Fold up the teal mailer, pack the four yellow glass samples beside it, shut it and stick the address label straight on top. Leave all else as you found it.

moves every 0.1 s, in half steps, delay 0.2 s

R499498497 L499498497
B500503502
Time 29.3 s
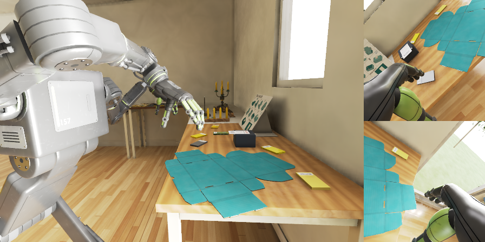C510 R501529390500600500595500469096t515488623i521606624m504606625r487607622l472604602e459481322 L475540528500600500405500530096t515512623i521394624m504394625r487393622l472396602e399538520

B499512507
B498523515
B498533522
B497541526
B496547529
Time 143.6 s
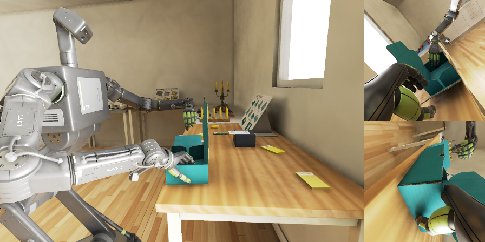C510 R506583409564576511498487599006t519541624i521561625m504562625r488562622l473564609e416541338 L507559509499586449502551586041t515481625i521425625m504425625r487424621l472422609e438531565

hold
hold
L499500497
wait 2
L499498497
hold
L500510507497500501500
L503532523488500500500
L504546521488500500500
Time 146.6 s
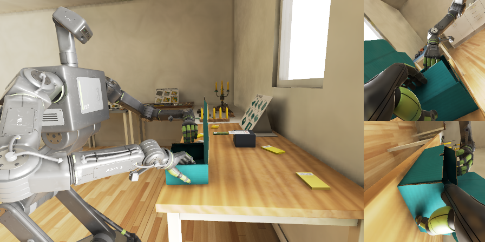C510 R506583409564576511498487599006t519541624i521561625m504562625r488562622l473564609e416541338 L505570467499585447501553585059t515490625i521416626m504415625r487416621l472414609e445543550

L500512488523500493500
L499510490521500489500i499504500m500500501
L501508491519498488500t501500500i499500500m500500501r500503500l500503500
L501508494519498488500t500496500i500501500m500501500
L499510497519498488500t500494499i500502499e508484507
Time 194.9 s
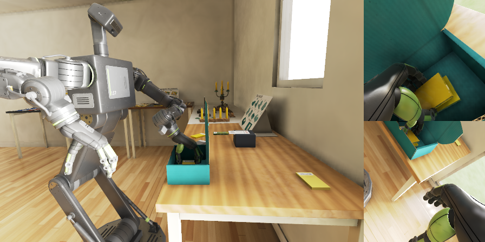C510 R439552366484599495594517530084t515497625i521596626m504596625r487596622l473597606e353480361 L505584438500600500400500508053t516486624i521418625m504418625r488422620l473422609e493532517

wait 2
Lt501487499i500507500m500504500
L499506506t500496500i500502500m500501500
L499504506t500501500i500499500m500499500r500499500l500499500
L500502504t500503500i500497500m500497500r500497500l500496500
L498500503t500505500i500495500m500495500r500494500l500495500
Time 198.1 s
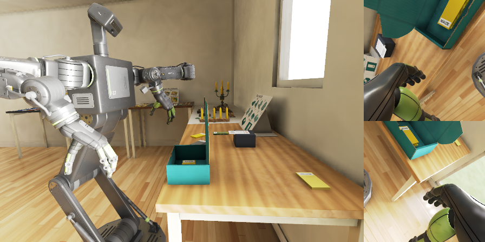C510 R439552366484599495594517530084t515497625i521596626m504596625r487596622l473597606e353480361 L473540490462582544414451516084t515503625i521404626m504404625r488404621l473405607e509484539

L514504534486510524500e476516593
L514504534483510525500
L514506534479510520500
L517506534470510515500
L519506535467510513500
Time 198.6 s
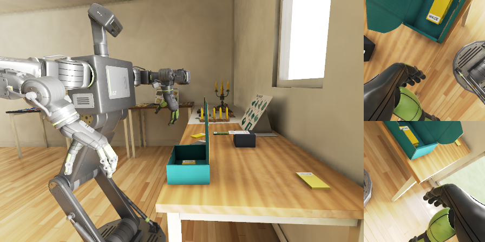C510 R439553366484599495594517530084t515497625i521596626m504596625r487596622l473597606e353481361 L477542499448578535429438533084t515503625i521404626m504404625r488404621l473405607e502489566

L520506536467510513500
L520508536467510513500
L519510535466508510500
L521510538466506498500
L525510543466504487500
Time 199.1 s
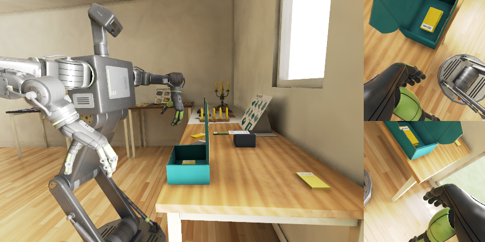C510 R439552366484599495594517530084t515497625i521596626m504596625r487596622l473597606e353480361 L482544507441579515440445558084t515503625i521404626m504404625r488404621l473405607e483491591

L525510548466504482500
L525510548470504480500
L526510546479500476500
L524510545489498475500
L524512545494496475500
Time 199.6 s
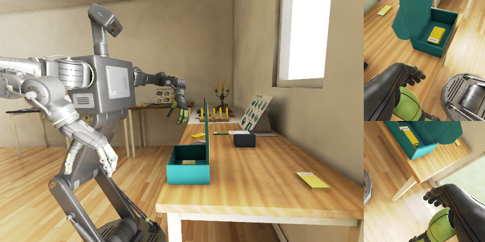C510 R439552366484599494594517530084t515497625i521596626m504596625r487596622l473597606e353480361 L490548519456589493436474572084t515503625i521404626m504404625r488404621l473405607e458487605

L526512542494496475500
L526512542499496474500
L524512542506496475500
L525510541507496476500
L529512545509494477500
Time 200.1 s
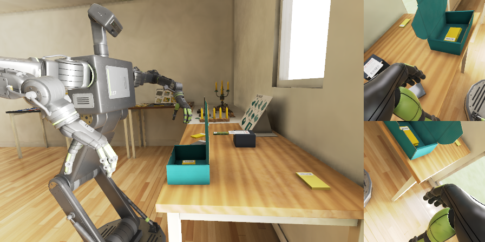C510 R439552366484599494594517530084t515497625i521596626m504596625r487596622l473597606e353480361 L498552531479597490429492570084t515503625i521404626m504404625r488404621l473405607e445481609

L538520560513494475500e472494504
L549524574516498474500
L557526584510504483500
L558528586503510495500
L561526588501514498500
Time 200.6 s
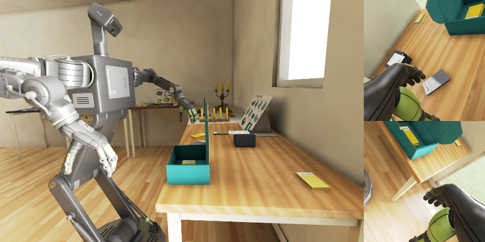C510 R439552366484599494594517530084t515497625i521596626m504596625r487596622l473597606e353480361 L510557549500600500427500569084t515503625i521404626m504404625r488404621l473405607e439479610

L559526585500516500500
L560526586500516500500
L554524577501514498500
L533512546501508498500
L512502514
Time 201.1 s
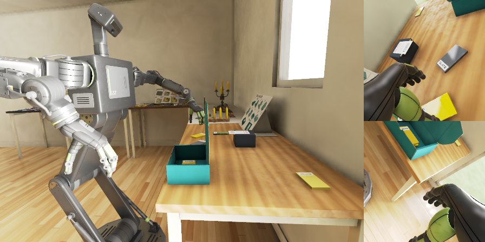C510 R439552367484599494594517530084t515497625i521596626m504596625r487596622l473597606e353480361 L526565573500600499437500578084t515503625i521404626m504404625r488404621l473405607e448484609

hold
hold
hold
hold
L501500498
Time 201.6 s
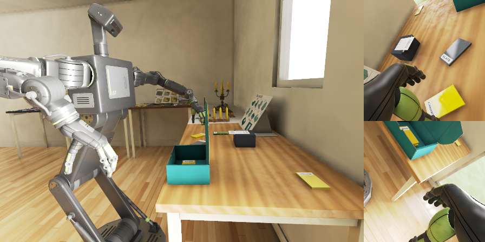C510 R439552367484599494594517530084t515497625i521596626m504596625r487596622l473597606e353480361 L527565575500600500438500578084t515503625i521404626m504404625r488404621l473405607e449484608

hold
L499500497
hold
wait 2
L502534501500502500500t500499500r500502500l499500500
L502568501t500493501i500503501m500502500
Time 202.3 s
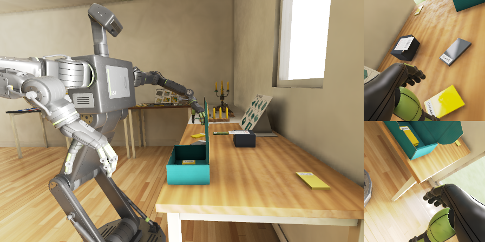C510 R439552367484599494594517530084t515497625i521596626m504596625r487596622l473597606e353480361 L527566574500600500438500578084t515503625i521404626m504404625r488404621l473405607e449484608

L502580501500504500500t500499500i500501500m500501500
L502576501t500493501i500504501m500502500
L500554500t500488501i500507501m500504500l500498499
L499532502t500501500i500499500m500501500
L499524502t500497500i500501500m500502500
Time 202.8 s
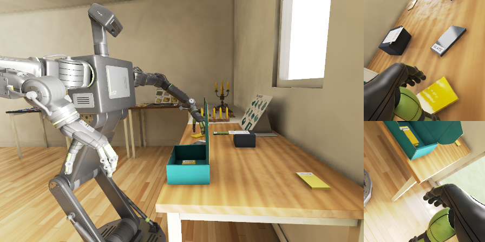C510 R439552367484599494594517530084t515497625i521596626m504596625r487596622l473597606e353480361 L528584574500600499440500580073t515495626i521408627m504406625r488406621l472406608e458489605

L499520497t500506499i500495499m500499500
L498512499t500496500i500501500m500502500
L497510501t500488500i499504500m500503500
Lt500487500i499506500
Lt500489500i500504500
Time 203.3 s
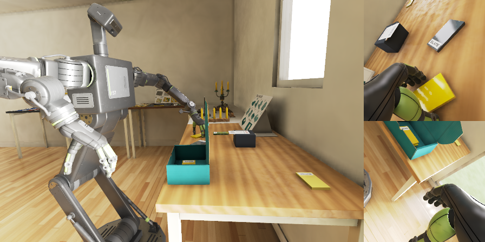C510 R439552366484599495594517530084t515497625i521596626m504596625r487596622l473597606e353480361 L528588574500600500440500580074t515496625i521408626m504407625r488406621l473407608e460490604

Lt500489500i500503500m500505500r500502500l499500500
L499506497t500488500i500503500
L499502497t500487499i500505500m500506500r500508500l500505501
L501500498t501486499i500506500m500505500r500508500l500505501
Lt501486498i500507499m500506499r500509500l500505500
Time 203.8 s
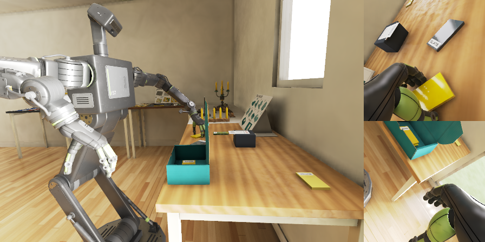C510 R439552366484599494594517530084t515497625i521596626m504596625r487596622l473597606e353480361 L527588575500600500440500580062t515490625i521413626m504413625r488409621l473410609e460490605

Lt501487498i500509499m500508499r500509500l499505499
Lt500486498i500509499m500509499r500507500l499504499
L499492497t500485498i500509500m500509500r500502500l499504498
L498482499r500501500l499502499
L500460500t500483497
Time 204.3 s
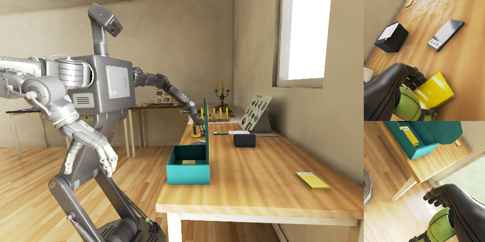C510 R439552367484599494594517530084t515497625i521596626m504596625r487596622l473597606e353480361 L528587574500600500440500580053t516486625i521417625m504418625r488418622l473421610e460490605

L501446498i500508499
L500460500
hold
hold
L501498498
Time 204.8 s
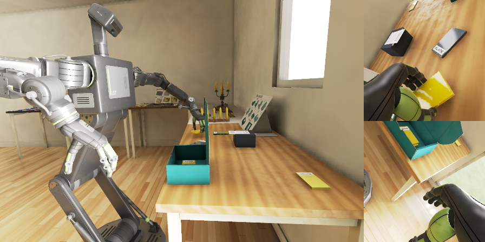C510 R439552367484599494594517530084t515497625i521596626m504596625r487596622l473597606e353480361 L527579575500600500440500580053t516485624i521417625m504418626r488418622l472422609e455487606

L501490498
L499452497
L494414494
L480400486500498500500e443482517
L467406473500494500500e439486512
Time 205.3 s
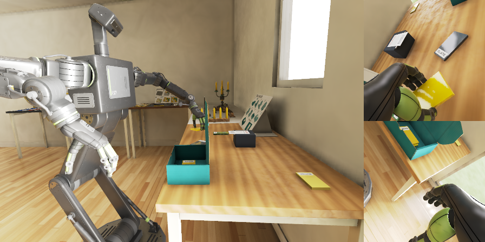C510 R439552367484598494594517530084t515497625i521596626m504596625r487596622l473597606e353480361 L527569574500600499440501580053t516485624i521417625m504417626r488418622l472422609e451485608

L456418461500490500500
L445428453500488500500
L439436447499486502500
L437438446499486502500
L437440446499486502500e444480496
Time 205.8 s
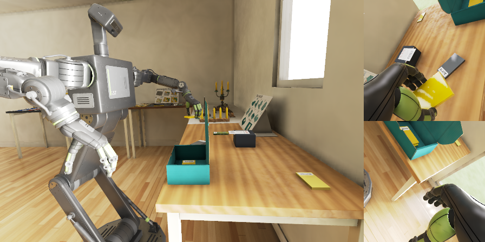C510 R439552367484599494594517530084t515497625i521596626m504596625r487596622l473597606e353480361 L514548564501600500432501574053t515485624i521417625m504417626r488418622l472422609e433479610

L439442447498486503500
L455454454494494510500
L470470465490502517500t499484498m501508498r500501500
L477474468488504521500
L480474467488504521500
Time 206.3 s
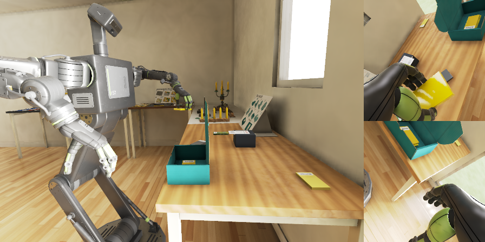C510 R439552366484599494594517530084t515497625i521596626m504596625r487596622l473597606e353480361 L499534551495600496427499568053t515485624i521417625m504417626r488418622l472422609e423475609

L486478461492504521500
L489484456497502521500
L491486453497502521500
L494486448498500522500
L500490427508498526500
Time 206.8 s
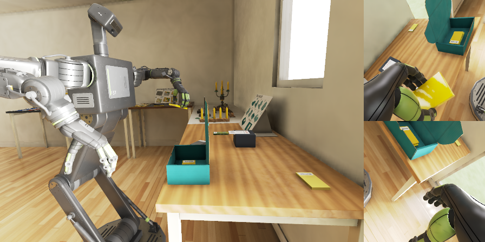C510 R439552366484599494594517530084t515497625i521596626m504596625r487596622l473597606e353480361 L494529539475596490430489571053t514486624i521418625m504418626r488418622l472422609e432476610

L505496410517496526500
L509500419520492517500
L508498437520490510500
L503498445519490504500
L502498447518492501500t501483498
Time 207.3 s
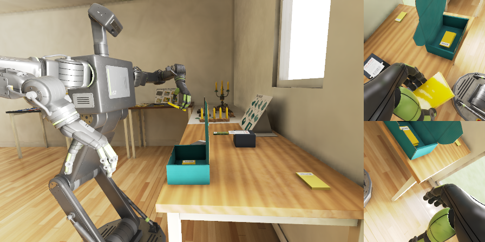C510 R439552366484598494594517530084t515497625i521596626m504596625r487596622l473597606e353480361 L494528520457590501430466563053t514486624i521418625m504418626r488418622l472422609e464487603

L503498448517490499500e584514443
L503498448518488494500
L500496449520488491500
L500498449518488490500
L502498447513488487500
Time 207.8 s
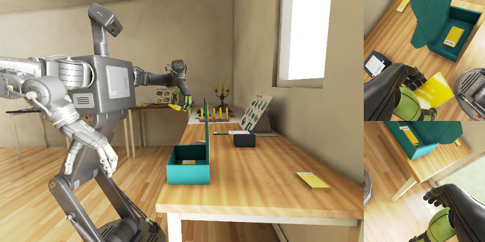C510 R439552366484599494594517530084t515497625i521596626m504596625r487596622l473597606e353480361 L495528505459590513423459549053t515486625i521418625m504418626r488418622l472422609e488491586

L500496449509488485500
L499496451508488484500
L499498451506488483500e540480426
L499500451501488482500e532468440
L501502452497490482500e524466445
